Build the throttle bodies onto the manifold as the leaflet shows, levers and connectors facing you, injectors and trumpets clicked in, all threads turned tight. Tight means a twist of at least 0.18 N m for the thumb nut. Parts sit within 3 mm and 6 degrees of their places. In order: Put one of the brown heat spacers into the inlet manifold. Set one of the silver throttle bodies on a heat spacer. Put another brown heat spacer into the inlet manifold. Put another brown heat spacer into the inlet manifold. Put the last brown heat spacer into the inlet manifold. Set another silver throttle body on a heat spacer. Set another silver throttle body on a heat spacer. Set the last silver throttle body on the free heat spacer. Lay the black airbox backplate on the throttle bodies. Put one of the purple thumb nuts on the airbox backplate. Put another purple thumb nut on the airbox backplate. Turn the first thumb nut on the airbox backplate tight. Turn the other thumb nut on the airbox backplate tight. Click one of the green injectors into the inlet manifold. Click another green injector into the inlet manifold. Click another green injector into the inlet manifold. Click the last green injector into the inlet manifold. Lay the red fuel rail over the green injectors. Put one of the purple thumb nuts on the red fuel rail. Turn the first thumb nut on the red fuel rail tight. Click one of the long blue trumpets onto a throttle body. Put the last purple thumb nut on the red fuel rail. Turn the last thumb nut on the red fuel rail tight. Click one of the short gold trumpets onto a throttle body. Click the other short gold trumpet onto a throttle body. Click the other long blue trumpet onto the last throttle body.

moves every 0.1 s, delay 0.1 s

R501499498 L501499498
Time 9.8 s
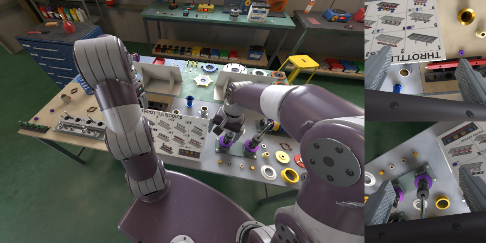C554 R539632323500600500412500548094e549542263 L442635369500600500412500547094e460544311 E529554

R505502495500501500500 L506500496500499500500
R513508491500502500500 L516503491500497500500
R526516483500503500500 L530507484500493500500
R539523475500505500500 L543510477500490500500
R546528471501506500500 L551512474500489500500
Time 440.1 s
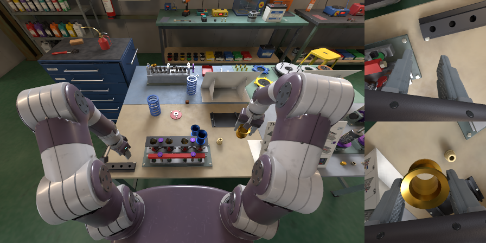C552 R571651348501600501408500540061e555550296 L424676325500600500409500541038e435556296 E500552

R441498502499483501500
R441499502500483501500
R440499502500484501500
R439499502500483501500
R439499503500483502500
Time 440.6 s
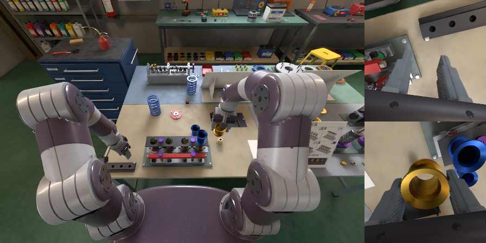C552 R538650350501600500400501509061e540550296 L424676325500600500409500541038e435556295 E500552

R440500503500483502500
R441501503500483501500
R444504502500484501500
R455513501500488501500
R468523501500491501500
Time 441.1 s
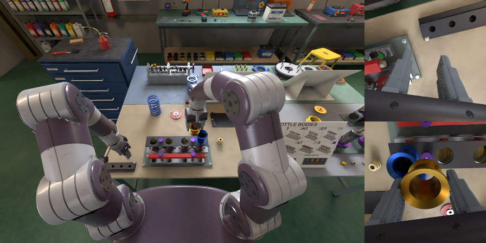C552 R510650351501600500402501481061e529553299 L424676325500600500409500541038e435556295 E500552

R482532500500495501500
R494537499
R499531498
R501519499
R501509499
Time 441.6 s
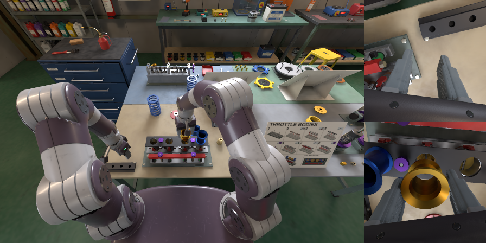C552 R501666351501600500404500473061e522561306 L424676325500600500409500541038e435556295 E500552

hold
hold
hold
R500505499
R500512498501499501500
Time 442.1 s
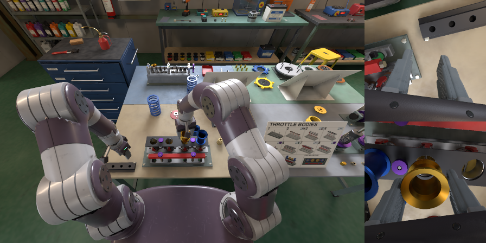C552 R501668352500600500404500473061e522563307 L424676325500600500409500541038e435556295 E500552

R500513498
R501509499
R501507499
R501508499
R500509499
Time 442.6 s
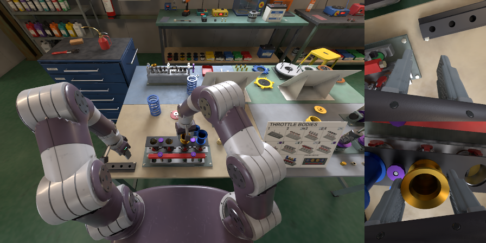C552 R501675351499600501404500472061e521565309 L424676325500600500409500541038e435556295 E500552

R501509499
R501508499
R501508498
R501511498
R501514498
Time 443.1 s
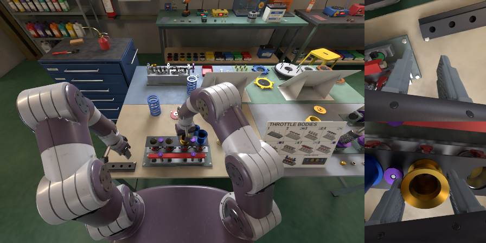C552 R500677353499600502404500472061e520568311 L424676326500600501409500541038e435556296 E500552

R501513498
hold
hold
R501507498
R501503498
R501500498
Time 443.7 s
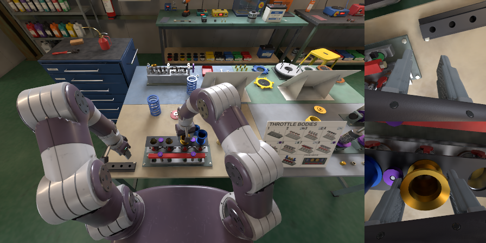C552 R500678352499600501404500472061e520568312 L424676326500600500409500541038e435556296 E500552

R501497498
hold
hold
hold
hold
R501497498500500500513
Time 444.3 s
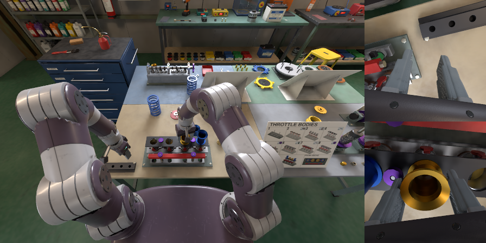C552 R501678351500600501404500472061e520568310 L424676325500600500409500541038e435556295 E500552

hold
hold
hold
hold
hold
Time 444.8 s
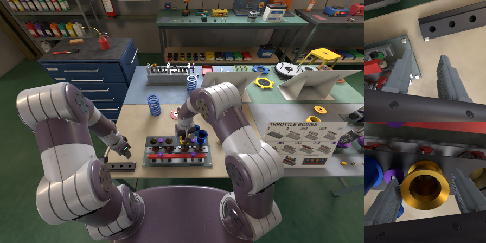C552 R501678351500600501404500472074e520568311 L424676325500600500409500541038e435556295 E500552

R501499499
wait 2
R501491499
R501482500
R500468500
R500460499
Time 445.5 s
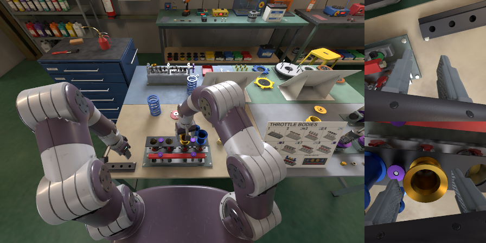C552 R501673351500600501404500472074e521565309 L424676325500600500409500541038e435556295 E500552

R500464499
R501477499
R501489500
R502496499500501500500
R509497496500503500500
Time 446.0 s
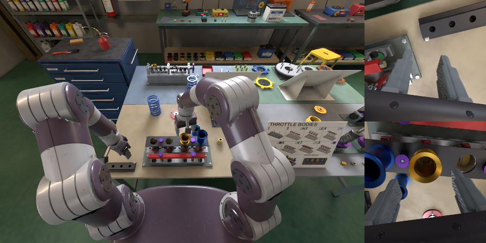C552 R501660352500600501404500473074e524558303 L424676325500600500409500541038e435556296 E500552

R520495491500506500500
R535491485500511500500
R548488480500516500500
R555486478500518500500
R557487478499518499500
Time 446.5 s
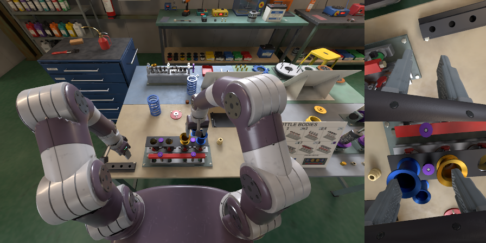C552 R517656345499600501400499491074e531553297 L424676325501600500409500541038e435556295 E500552

R558487477499519499500
R558487477499519499500
R557486477499519499500
R556486477499519499500 L500499499
R554487478499518499500
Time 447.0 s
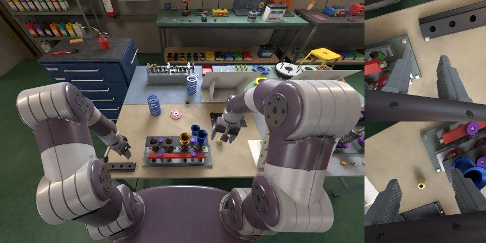C552 R547649334499600501403498525074e545545284 L424676325500600500409500541038e435556296 E500552

R549489480499516498500
R536492486499512498500
R523494490499508499500
R511497495
R504499498
